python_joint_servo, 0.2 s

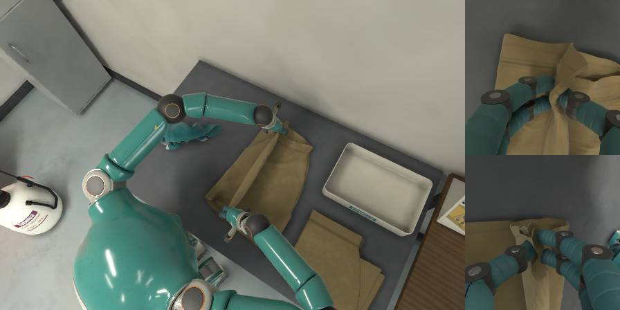R joints 116 83 -90 143 111 -42 -29, 303 -68 107, -14 56 -81, -18 79 58, 0, tips 0 -12 145, 12 3 146, -12 3 146. L joints 132 32 -116 63 -74 55 -22, 695 52 74, 36 3 -93, 22 -97 6, 0, tips 0 21 143, 12 4 145, -12 3 143. Torso joints 394. Base. Camera 248 -315 1170, 20 34 -92, 72 -69 -10
right.servo_j([2.027, 1.450, -1.570, 2.493, 1.935, -0.738, -0.501])
right.gripper.move(0.000)
right.move_thumb(0.000, -0.012, 0.145)
right.move_index(0.012, 0.003, 0.146)
right.move_middle(-0.012, 0.003, 0.146)
left.servo_j([2.296, 0.566, -2.032, 1.099, -1.284, 0.966, -0.378])
left.gripper.move(0.000)
left.move_thumb(0.000, 0.021, 0.143)
left.move_index(0.012, 0.004, 0.145)
left.move_middle(-0.012, 0.003, 0.143)
torso.move(0.394)
base.move(0.000, 0.000, 0.000)

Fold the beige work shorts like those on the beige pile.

right.servo_j([1.976, 1.516, -1.575, 2.487, 1.960, -0.753, -0.608])
right.move_thumb(0.000, 0.017, 0.127)
right.move_index(0.012, -0.019, 0.133)
right.move_middle(-0.012, -0.019, 0.133)
left.servo_j([2.284, 0.523, -2.028, 1.055, -1.290, 0.964, -0.369])
left.move_thumb(0.000, -0.004, 0.131)
left.move_index(0.012, 0.023, 0.132)
left.move_middle(-0.012, 0.020, 0.133)
